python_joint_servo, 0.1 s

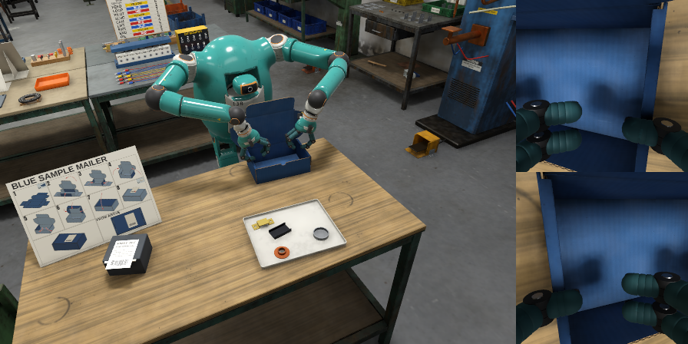R joints 87 56 -84 101 102 -58 -23, 444 -83 909, -4 35 -94, 14 93 34, 29, tips 0 -23 129, 12 22 131, -12 22 131. L joints 82 49 -75 89 105 -72 -48, 467 86 911, -14 -32 -94, 14 93 -34, 29, tips 0 24 130, 12 -23 131, -12 -23 130. Torso joints 486. Base. Camera 1585 -542 1739, -75 29 -59, 41 91 -7
right.servo_j([1.516, 0.971, -1.474, 1.771, 1.786, -1.020, -0.409])
right.gripper.move(0.029)
right.move_thumb(0.000, -0.023, 0.129)
right.move_index(0.012, 0.022, 0.131)
right.move_middle(-0.012, 0.022, 0.131)
left.servo_j([1.435, 0.863, -1.312, 1.547, 1.827, -1.254, -0.830])
left.gripper.move(0.029)
left.move_thumb(0.000, 0.024, 0.130)
left.move_index(0.012, -0.023, 0.131)
left.move_middle(-0.012, -0.023, 0.130)
torso.move(0.486)
base.move(0.000, 0.000, 0.000)

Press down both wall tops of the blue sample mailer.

right.servo_j([1.497, 0.961, -1.480, 1.759, 1.772, -1.007, -0.418])
right.gripper.move(0.028)
left.servo_j([1.418, 0.851, -1.317, 1.528, 1.816, -1.242, -0.845])
left.move_thumb(0.000, 0.023, 0.129)
